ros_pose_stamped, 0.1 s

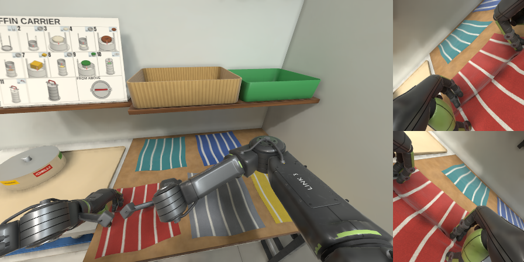R 379 51 795, 2 0 -100, 99 11 2, 23, tips 15 11 124, 24 47 125, 6 51 125, -10 41 66, -21 39 59. L 371 244 795, 1 1 -100, -99 16 -1, 39, tips 15 -10 124, 24 -73 125, 7 -55 125, -10 -41 66, -21 -39 59. Base. Head -9 34. Camera 108 -12 1296, 82 -12 -57, -15 -99 0
right_pose: {position: {x: 0.3793, y: 0.0514, z: 0.7952}, orientation: {x: 0.665, y: 0.746, z: 0.005, w: 0.009}}
right_gripper: {position: 0.0230}
right_thumb: {thumb_x: 0.0146, thumb_y: 0.0108, thumb_z: 0.1243}
right_index: {index_x: 0.0239, index_y: 0.0469, index_z: 0.1246}
right_middle: {middle_x: 0.0060, middle_y: 0.0507, middle_z: 0.1254}
right_ring: {ring_x: -0.0099, ring_y: 0.0407, ring_z: 0.0663}
right_little: {little_x: -0.0213, little_y: 0.0387, little_z: 0.0593}
left_pose: {position: {x: 0.3709, y: 0.2443, z: 0.7948}, orientation: {x: -0.650, y: 0.760, z: -0.002, w: 0.007}}
left_gripper: {position: 0.0390}
left_thumb: {thumb_x: 0.0148, thumb_y: -0.0104, thumb_z: 0.1242}
left_index: {index_x: 0.0239, index_y: -0.0735, index_z: 0.1250}
left_middle: {middle_x: 0.0065, middle_y: -0.0553, middle_z: 0.1253}
left_ring: {ring_x: -0.0095, ring_y: -0.0406, ring_z: 0.0660}
left_little: {little_x: -0.0211, little_y: -0.0388, little_z: 0.0594}
base: {forward: 0.0000, left: 0.0000, turn_left: 0.000}
head: {pan: -0.150, tilt: 0.602}

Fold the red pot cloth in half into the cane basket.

right_pose: {position: {x: 0.3790, y: 0.0510, z: 0.7917}, orientation: {x: 0.666, y: 0.746, z: 0.006, w: 0.011}}
right_gripper: {position: 0.0163}
right_thumb: {thumb_x: 0.0155, thumb_y: 0.0198, thumb_z: 0.1239}
right_index: {index_x: 0.0233, index_y: 0.0449, index_z: 0.1241}
right_middle: {middle_x: 0.0060, middle_y: 0.0462, middle_z: 0.1244}
right_ring: {ring_x: -0.0099, ring_y: 0.0407, ring_z: 0.0657}
right_little: {little_x: -0.0210, little_y: 0.0386, little_z: 0.0592}
left_pose: {position: {x: 0.3698, y: 0.2448, z: 0.7910}, orientation: {x: -0.650, y: 0.760, z: -0.001, w: 0.005}}
left_gripper: {position: 0.0291}
left_thumb: {thumb_x: 0.0153, thumb_y: -0.0229, thumb_z: 0.1232}
left_index: {index_x: 0.0234, index_y: -0.0694, index_z: 0.1245}
left_middle: {middle_x: 0.0060, middle_y: -0.0518, middle_z: 0.1233}
left_ring: {ring_x: -0.0095, ring_y: -0.0407, ring_z: 0.0651}
left_little: {little_x: -0.0210, little_y: -0.0387, little_z: 0.0594}
base: {forward: -0.0001, left: 0.0000, turn_left: 0.000}
